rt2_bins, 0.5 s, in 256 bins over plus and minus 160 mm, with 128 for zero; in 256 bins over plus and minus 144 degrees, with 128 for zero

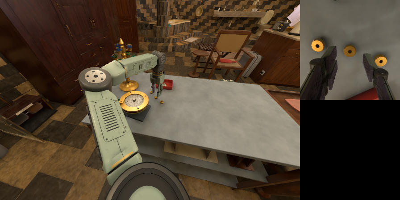R 799 -81 61, 0 0 -100, 71 71 0, 44. Base. Head -3 44. Camera 238 -4 525, 72 -4 -69, -5 -100 0

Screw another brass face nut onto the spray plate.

0 127 128 109 128 128 128 162 128 128 128 128 128
